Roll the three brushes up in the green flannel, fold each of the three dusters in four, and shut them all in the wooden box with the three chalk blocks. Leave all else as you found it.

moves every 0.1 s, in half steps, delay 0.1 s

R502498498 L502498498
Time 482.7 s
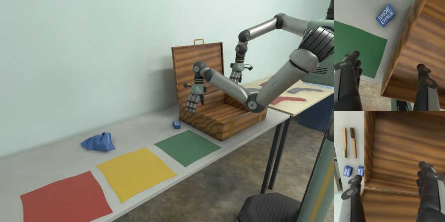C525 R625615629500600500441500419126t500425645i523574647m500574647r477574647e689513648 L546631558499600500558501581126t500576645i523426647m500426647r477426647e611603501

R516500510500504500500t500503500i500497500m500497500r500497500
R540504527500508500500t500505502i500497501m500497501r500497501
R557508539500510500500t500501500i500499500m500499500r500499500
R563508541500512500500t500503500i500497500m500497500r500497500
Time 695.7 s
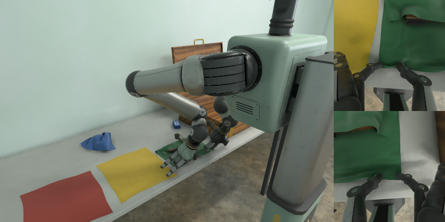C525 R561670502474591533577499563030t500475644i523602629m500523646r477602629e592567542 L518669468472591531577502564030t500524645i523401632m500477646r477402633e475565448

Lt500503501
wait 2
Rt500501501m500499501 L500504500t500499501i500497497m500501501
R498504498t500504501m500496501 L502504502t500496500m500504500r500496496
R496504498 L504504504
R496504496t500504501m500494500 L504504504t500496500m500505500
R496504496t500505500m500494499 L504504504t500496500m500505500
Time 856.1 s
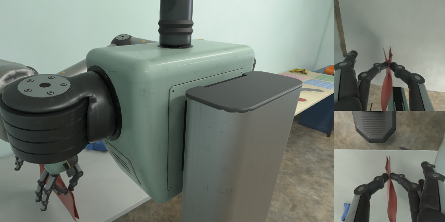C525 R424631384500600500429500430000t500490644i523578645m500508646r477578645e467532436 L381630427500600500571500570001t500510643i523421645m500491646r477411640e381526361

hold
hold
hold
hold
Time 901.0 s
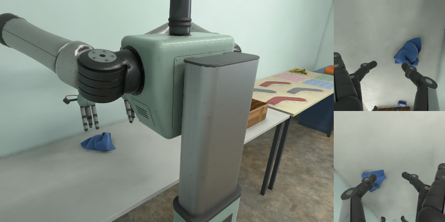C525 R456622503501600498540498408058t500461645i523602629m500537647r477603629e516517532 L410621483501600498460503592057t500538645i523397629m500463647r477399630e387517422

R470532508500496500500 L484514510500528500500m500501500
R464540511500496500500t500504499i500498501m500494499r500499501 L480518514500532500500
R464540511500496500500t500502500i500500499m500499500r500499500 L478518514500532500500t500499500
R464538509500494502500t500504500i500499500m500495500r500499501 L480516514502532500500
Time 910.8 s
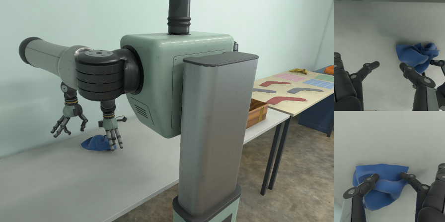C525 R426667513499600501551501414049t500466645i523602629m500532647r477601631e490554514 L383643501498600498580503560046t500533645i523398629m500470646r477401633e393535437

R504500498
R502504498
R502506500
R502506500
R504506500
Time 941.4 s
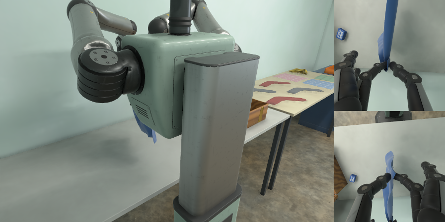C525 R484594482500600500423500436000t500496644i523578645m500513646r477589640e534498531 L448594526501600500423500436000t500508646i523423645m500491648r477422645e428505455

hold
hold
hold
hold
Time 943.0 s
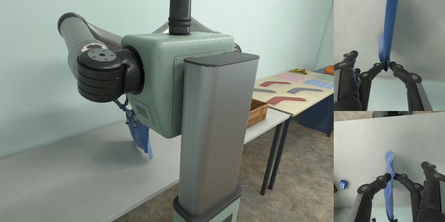C525 R478616477501600500423501436000t500496644i523578645m500513646r477589640e517512531 L441617520500600500424500435000t500508646i523423645m500491648r477422645e419516455

R472542470 L464542469
R472544470 L466544470500498500500
R472544472 L466544470
R474544472 L466544472502498502500
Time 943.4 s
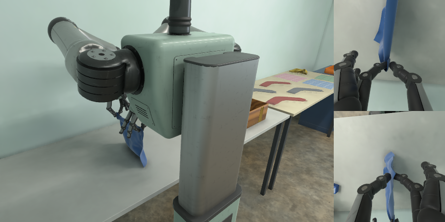C525 R472625471501600500423501436000t500496644i523578645m500513646r477589640e506519527 L434626514500600500425500433000t500508646i523423645m500491648r477422645e411520452

R474544472 L466544470502498502500
R472544472 L466542470500498500500
R472544472 L466542470500498500500
R474544472 L466542470502498500500
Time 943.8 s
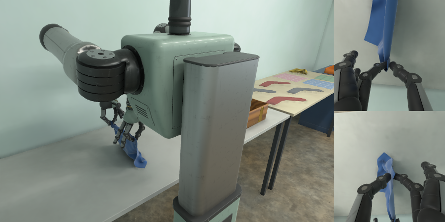C525 R465634466501600500423501436000t500496644i523578645m500513646r477589640e497527522 L426635508500600500427500432000t500508646i523423645m500491648r477422645e405525448

R474544472 L466542470502496500500
R474544472e470530472 L466540470e482520486
R474544472 L464542471500496502500
R472542472 L464540471
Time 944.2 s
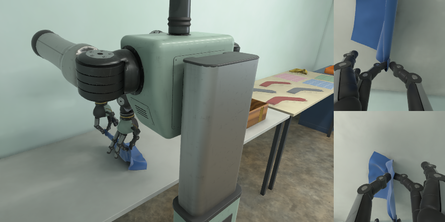C525 R458645460501600500423501436000t500496644i523578645m500513646r477589640e488535515 L418646501500600500429500430000t500508646i523423645m500491648r477422645e399531443

R474542472 L466540470500498500500
R474542472 L466538470502496500500
R474540474 L466536470
R474538474 L466534472500498502500
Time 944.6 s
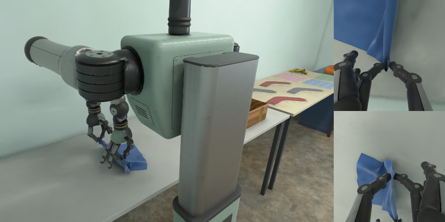C525 R453653456501600500423501436000t500496644i523578645m500513646r477589640e484541510 L412653496500600500430500428000t500508646i523423645m500491648r477422645e395535440

R474534472e486540474 L468530472500498502500e478534474
R474530474e492548480 L468526472500496500500
R476528474e492544478 L468524472500496500500
R476526474e492542476 L470522474e484526474
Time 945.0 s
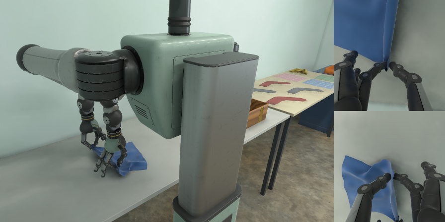C525 R446660451501600500423501436000t500496644i523578645m500513646r477589640e481549504 L405660490500600500432500427000t500508646i523423645m500491648r477422645e391540434

R476524476e494544476 L470520474502498502500e482530468
R478522476e494538476 L470518474e486524472
R478520476e496534476 L472514476500498500500
R480518478500498502500e498534478 L474512478500496500500
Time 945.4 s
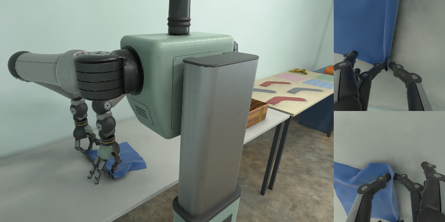C525 R441665446501600500423501436000t500496644i523578645m500513646r477589640e479558499 L398664484500600500433500426000t500508646i523423645m500491648r477422645e387545428

R482514480e496528476 L478510480
R490508488 L486504486
L494500494
R504500498
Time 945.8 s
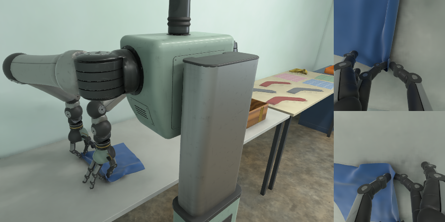C525 R437667443500600500423500436000t500496644i523578645m500513646r477589640e478563494 L394666481500600500434500425000t500508646i523423645m500491648r477422645e385546425

hold
hold
hold
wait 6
R502504500 L502504500500500502500
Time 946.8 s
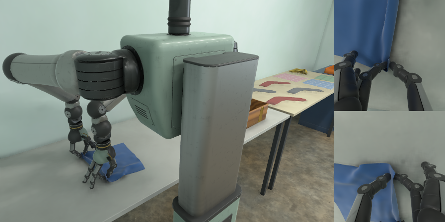C525 R437667443500600500423500436000t500496644i523578645m500513646r477589640e478563494 L394666481500600500434500425000t500508646i523423645m500491648r477422645e385546425

R500508500 L502506498t500472483i500499500
R500508500500500502500t500515491i500506497m500471485r500503498 L500506496t500479488i500493497m500531481r500493497
R500504498t500502498i500514492m500486495r500506495 L498504494t500490495i500485492m500516493r500486492
R500502496t500490501i500519489m500499500r500512491 L498502494t500502498i500477485m500501498r500479487
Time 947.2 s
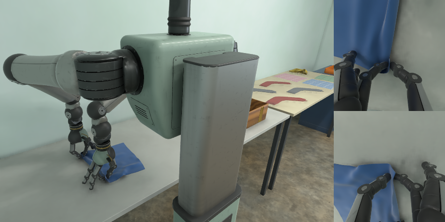C525 R436669443499600500423500436000t500495644i523583642m500513646r477591638e478564494 L394667480500600500434500425000t500509646i523416643m500491648r477417642e385547425

R498500496t500491501i500515490m500499501 L498498496t500500499m500503499
R498498496t500488501i500511492m500503501r500510492 L498496496t500503499m500499499r500489492
R498498498t500494501i500508494m500502501r500507494 L498498496t500501499i500496496m500500499r500494495
R498498496t500495500m500504500r500504496 L498498494t500505499i500498498m500496499
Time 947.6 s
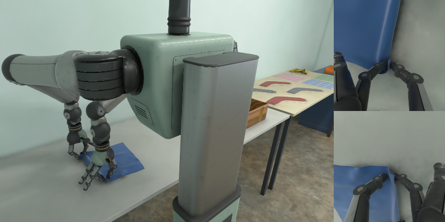C525 R435669442500600500423500436011t500484645i523600631m500513647r477601631e477564493 L393667480500600500434500425002t500511645i523399631m500491647r477400631e384547424

R498498496t500499500m500502500 L498498494t500501500i500498498m500499500
R498498496t500496500m500505500 L498498496t500504500m500496500
R498500496t500499500m500502500 L500498496i500496496r500499499
R498500496t500496500m500504500 L500498496t500506500m500494500
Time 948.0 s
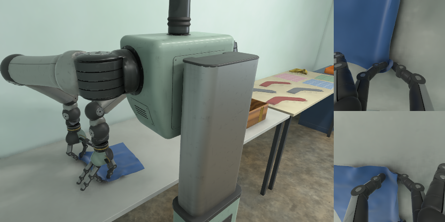C525 R435669441500600500423500436018t500482645i523603629m500517647r477602629e477564491 L392667479500600500434500425009t500514645i523400631m500488646r477398630e384547423

R498498496t500499500m500501500 L498496494t500502500m500498500
R498498496t500495500m500504500 Lt500504500m500496500
R498498496t500499500m500501500 L498498496t500502500m500498500e498508494
R500494496t500496500m500504500 L498494496t500505500m500495500e498506496
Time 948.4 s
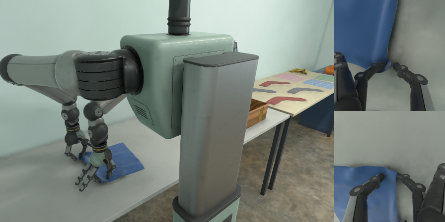C525 R434669441499600500423500436023t500479645i523603629m500520647r477603629e476564490 L391667478500600500434500425016t500518645i523400631m500484646r477397629e383547422

R500490498t500499500m500501500 L498488496t500502500m500498500e498498496
R502482498t500496500m500504500 L498478498t500505500m500496500e496492494
R504474500t500499500m500501500 L500472498t500502500m500498500e496486492
R508466502t500496500m500504500 L504464502t500505500m500495500
